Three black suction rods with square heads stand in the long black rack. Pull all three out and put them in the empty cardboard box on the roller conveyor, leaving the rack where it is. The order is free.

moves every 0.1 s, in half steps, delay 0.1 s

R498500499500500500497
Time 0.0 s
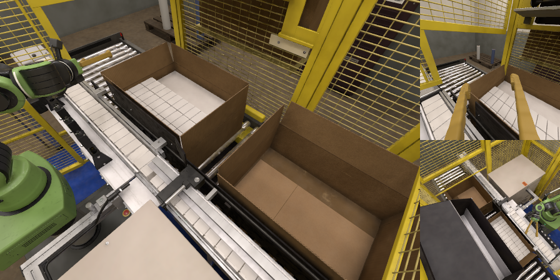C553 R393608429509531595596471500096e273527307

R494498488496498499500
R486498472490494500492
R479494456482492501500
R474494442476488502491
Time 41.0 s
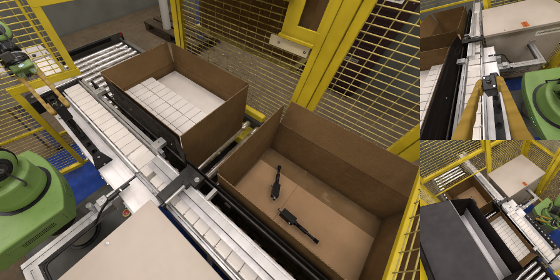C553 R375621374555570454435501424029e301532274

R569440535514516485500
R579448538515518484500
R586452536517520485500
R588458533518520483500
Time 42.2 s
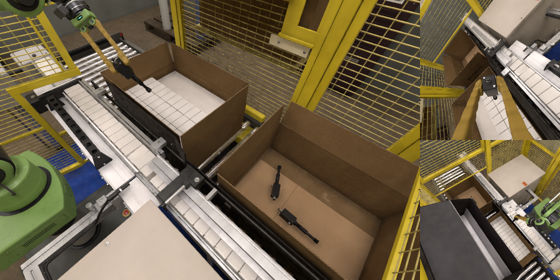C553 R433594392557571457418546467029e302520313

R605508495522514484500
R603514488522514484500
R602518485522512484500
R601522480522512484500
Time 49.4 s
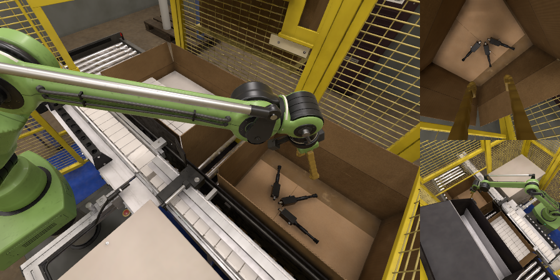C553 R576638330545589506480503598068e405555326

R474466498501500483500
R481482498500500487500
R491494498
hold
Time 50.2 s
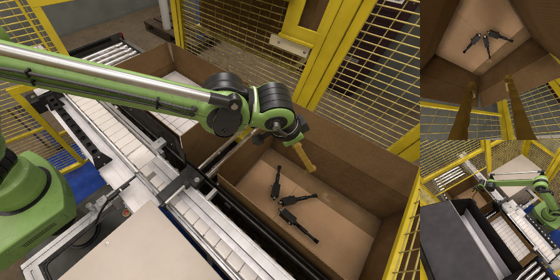C553 R570629330557582506482506598068e392544326

hold
hold
hold
hold
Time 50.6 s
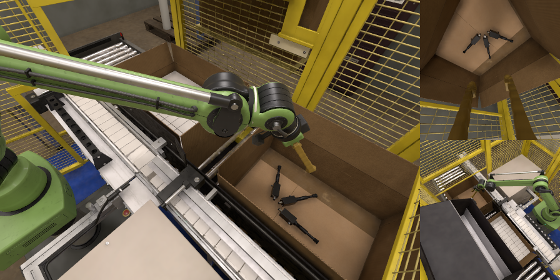C553 R570629330557582506482506598068e392544326

hold
hold
hold
hold
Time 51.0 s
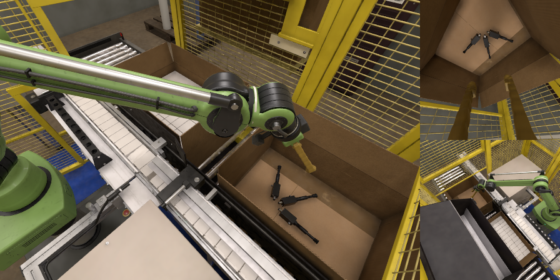C553 R570629330557582506482506598068e392544326

hold
hold
hold
hold
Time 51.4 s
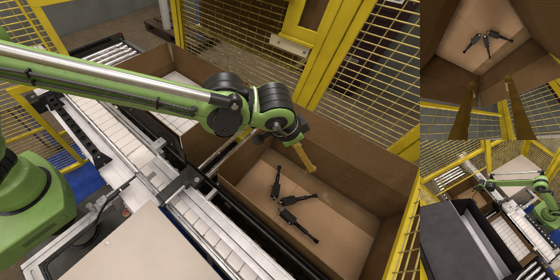C553 R570629330557582506482506598068e392544326

done
